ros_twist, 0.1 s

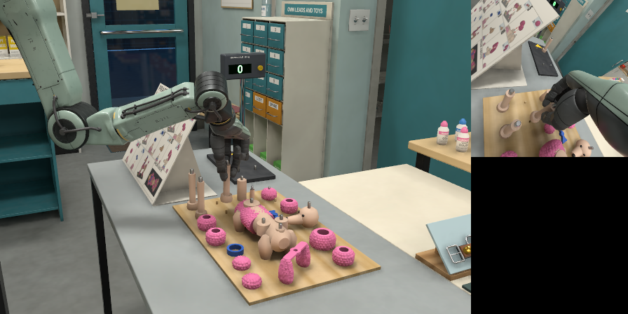R 534 -98 902, 1 -1 -100, 64 77 0, 9, tips 20 40 148, 31 69 150, 8 67 150, -14 48 74. Camera 206 -1209 1327, 29 90 -32, 95 -30 0

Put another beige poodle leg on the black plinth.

twist: {linear: {x: 0.091, y: 0.139, z: 0.178}, angular: {x: 0.02, y: 0.01, z: 0.32}}
gripper: {position: 0.000}
thumb: {thumb_x: -0.007, thumb_y: 0.011, thumb_z: -0.001}
index: {index_x: 0.000, index_y: 0.000, index_z: 0.000}
middle: {middle_x: 0.000, middle_y: 0.000, middle_z: 0.000}
ring: {ring_x: 0.000, ring_y: 0.005, ring_z: -0.011}
